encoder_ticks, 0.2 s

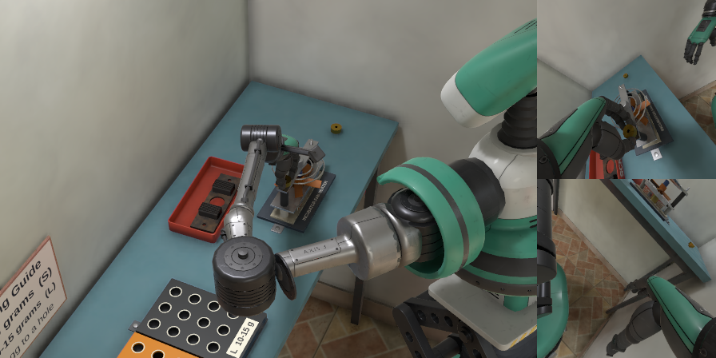R joints -41 43 3 136 43 -45 -24, 262 -200 693, 0 0 -100, 70 71 0, 96, tips 15 -12 123, 21 106 124, 4 106 125, -12 107 122, -28 104 102. L joints 93 81 -87 125 95 -52 -12, 434 207 921, 0 0 -100, -60 80 0, 18, tips 15 -30 124, 24 -63 125, 5 -63 125, -10 -43 56, -22 -42 51. Torso joints 216. Base. Camera -554 938 2123, 59 -41 -70, -57 -82 0
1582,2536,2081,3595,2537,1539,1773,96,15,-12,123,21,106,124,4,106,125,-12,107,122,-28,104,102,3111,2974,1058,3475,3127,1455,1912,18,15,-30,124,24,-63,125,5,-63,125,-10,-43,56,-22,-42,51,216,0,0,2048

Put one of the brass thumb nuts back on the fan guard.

1582,2536,2081,3595,2538,1538,1774,96,15,-12,123,21,106,124,4,106,125,-13,107,122,-28,104,102,3141,2910,1031,3360,3341,1362,1528,3,16,-45,119,22,-55,122,5,-56,122,-10,-43,56,-21,-41,51,216,0,0,2048
